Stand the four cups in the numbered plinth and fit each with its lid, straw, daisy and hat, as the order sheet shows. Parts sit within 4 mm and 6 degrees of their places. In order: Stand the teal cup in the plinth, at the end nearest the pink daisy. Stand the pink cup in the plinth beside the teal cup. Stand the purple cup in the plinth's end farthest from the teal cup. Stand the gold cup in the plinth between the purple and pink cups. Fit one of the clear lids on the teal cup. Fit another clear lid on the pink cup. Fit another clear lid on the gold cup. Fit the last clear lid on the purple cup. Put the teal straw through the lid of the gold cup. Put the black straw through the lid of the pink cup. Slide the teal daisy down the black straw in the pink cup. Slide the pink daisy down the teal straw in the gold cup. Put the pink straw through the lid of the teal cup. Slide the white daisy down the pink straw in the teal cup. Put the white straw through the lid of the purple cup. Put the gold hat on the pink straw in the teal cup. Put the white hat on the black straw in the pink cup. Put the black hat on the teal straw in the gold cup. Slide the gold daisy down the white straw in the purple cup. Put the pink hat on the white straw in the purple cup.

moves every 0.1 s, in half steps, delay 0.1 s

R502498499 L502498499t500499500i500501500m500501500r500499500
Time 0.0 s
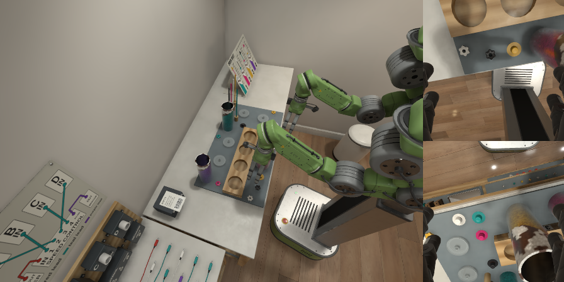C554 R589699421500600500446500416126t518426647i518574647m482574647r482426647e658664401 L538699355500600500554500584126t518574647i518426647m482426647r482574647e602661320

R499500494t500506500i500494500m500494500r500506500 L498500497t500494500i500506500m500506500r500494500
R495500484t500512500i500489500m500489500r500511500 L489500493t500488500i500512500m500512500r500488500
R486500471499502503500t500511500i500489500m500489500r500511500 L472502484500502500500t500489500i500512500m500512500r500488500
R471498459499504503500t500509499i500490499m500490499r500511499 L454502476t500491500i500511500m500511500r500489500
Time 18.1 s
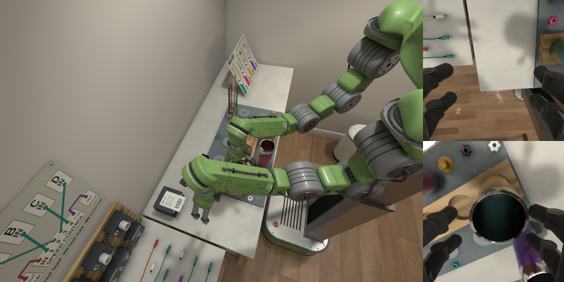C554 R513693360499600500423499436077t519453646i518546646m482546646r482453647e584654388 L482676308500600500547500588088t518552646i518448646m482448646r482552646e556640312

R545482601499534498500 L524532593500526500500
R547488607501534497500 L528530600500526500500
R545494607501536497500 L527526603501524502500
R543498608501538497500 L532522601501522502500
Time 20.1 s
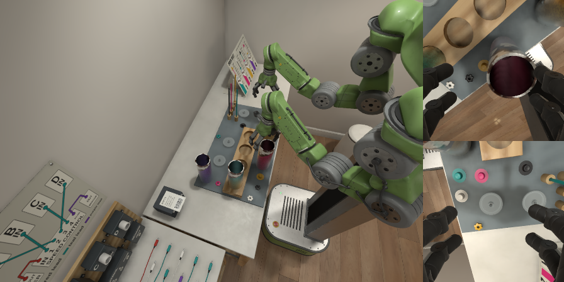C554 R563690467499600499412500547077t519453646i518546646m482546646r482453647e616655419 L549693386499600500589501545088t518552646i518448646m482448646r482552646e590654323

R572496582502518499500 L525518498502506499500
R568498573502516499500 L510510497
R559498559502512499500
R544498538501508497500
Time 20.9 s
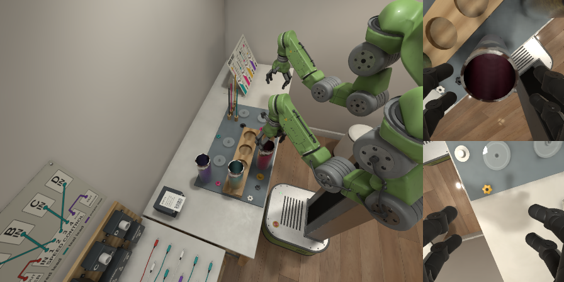C554 R582690488500600500420500560077t519453646i518546646m482546646r482453647e618654426 L553697386500600500591500542088t518552646i518448646m482448646r482552646e591656322

hold
hold
hold
R499498496 L501500496
R498498494
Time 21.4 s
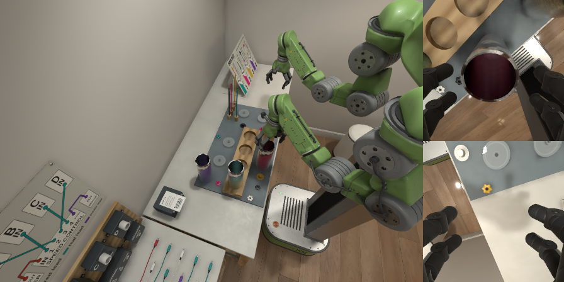C554 R582690488500600500420500560077t519453646i518546646m482546646r482453647e618654426 L553697386500600500591500542088t518552646i518448646m482448646r482552646e591656322

hold
hold
hold
L495526497t500494500i500504500m500504500r500496500
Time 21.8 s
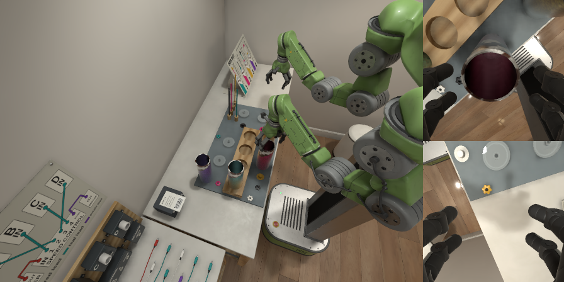C554 R581690488500600500420500560077t519453646i518546646m482546646r482453647e618654426 L553697386500600500591500542088t518552646i518448646m482448646r482552646e591656322

L493550498t500488500i500509500m500509500r500491500e499518498
L495548497t500486500i500513500m500513500r500487500
L499528498t500492500i500513500m500513500r500487500
L501512497i500505500m500505500r500495500
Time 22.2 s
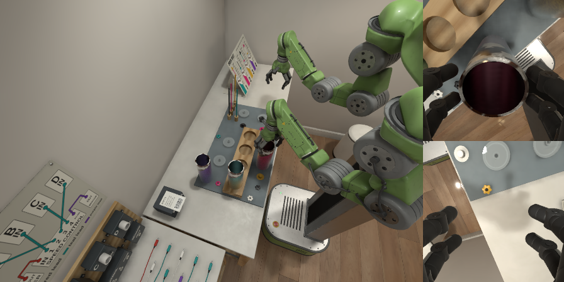C554 R581690488500600500420500560077t519453646i518546646m482546646r482453647e618654426 L552705386500600500591500542066t518540647i518458646m482458646r482542646e591660321

L503504497500500500500t500510500i500505500m500500501
Lt500496500i500506500m500507500r500493500
L501500497t500486498i500519497m500520497r500480497
Lt500475496i500530493m500530493r500469493
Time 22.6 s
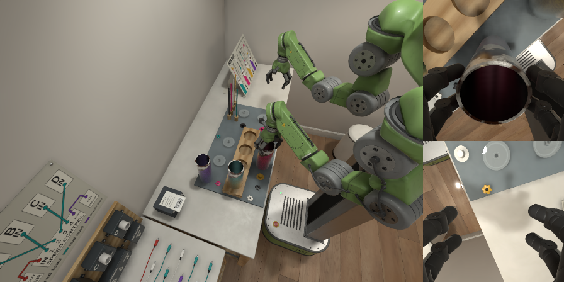C554 R581690488500600500420500560077t519453646i518546646m482546646r482453647e618654426 L552706386500600500591500542066t518544647i518461646m482460647r482540646e591660321

Lt500478495i500532491m500531491r500467491
Lr500468492
hold
Li500531492
hold
L501496497
L501488497
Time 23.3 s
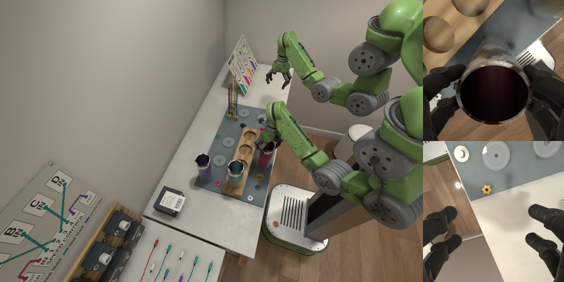C554 R581690488500600500420500560077t519453646i518546646m482546646r482453647e618654426 L552706386500600500591500542059t519538646i518463646m482463646r482538646e591660321

L501478497
L499458498
L493440498
L480432498
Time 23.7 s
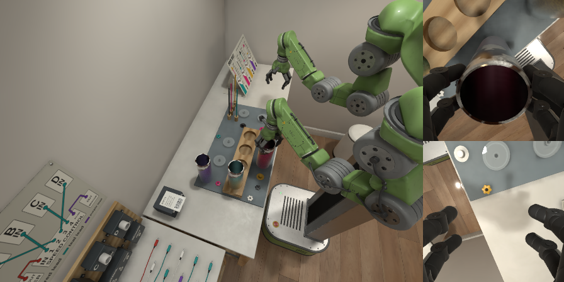C554 R581690488500600500420500560077t519453646i518546646m482546646r482453647e618654426 L552699386500600500591500542059t519538646i518463646m482463646r482538646e591655322

L465438496e478472524
L441452498e468484531
L421470496
L408488494
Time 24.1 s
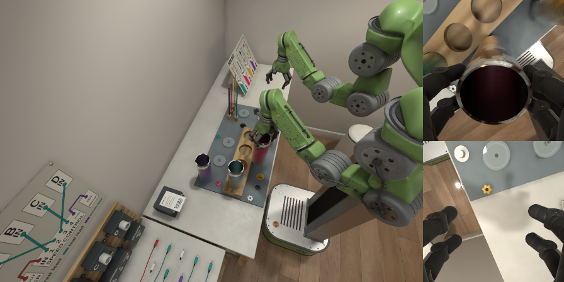C554 R581690488500600500420500560077t519453646i518546646m482546646r482453647e618654426 L542689386500600500591500542059t519538646i518463646m482463646r482538646e587652326

L406504490
L419518484
L440522477e473510507
L464520478e487506498
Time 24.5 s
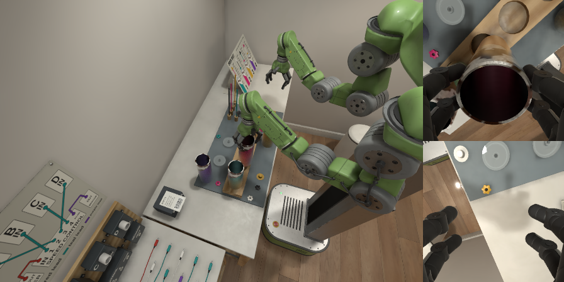C554 R581690488500600500420500560077t519453646i518546646m482546646r482453647e618654426 L523692383501600500591499542059t519538646i518463646m482463646r482538646e576652332

L482514483e496502495
L494506489
hold
hold
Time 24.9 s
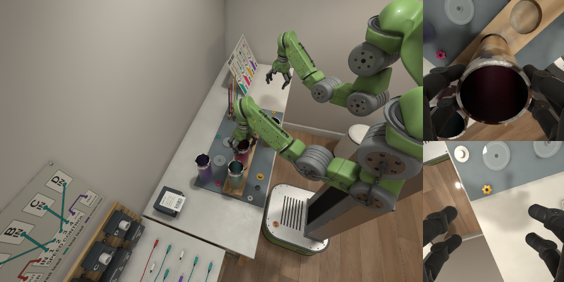C554 R581690488500600500420500560077t519453646i518546646m482546646r482453647e618654426 L520694381500600500591500542059t519538646i518463646m482463646r482538646e575652331

hold
L500504500
L499510498
L501518497
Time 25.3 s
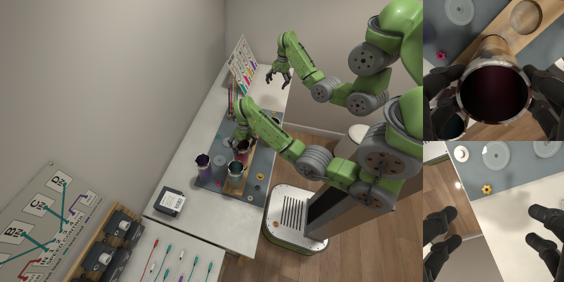C554 R581690488500600500420500560077t519453646i518546646m482546646r482453647e618654426 L520695382500600500591500542059t519538646i518463646m482463646r482538646e575652331

L501522497
L501526497
L501526497
L501522497
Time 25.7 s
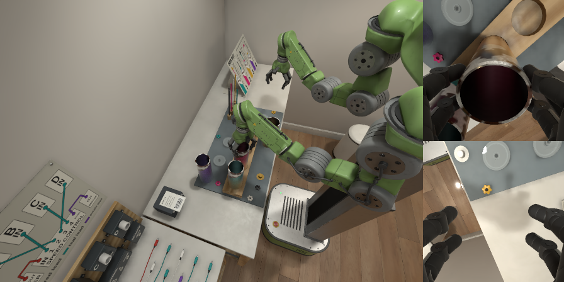C554 R581690488500600500420500560077t519453646i518546646m482546646r482453647e618654426 L520701381500600500591500542059t519538646i518463646m482463646r482538646e576656331

L501512497
L501504497
hold
hold
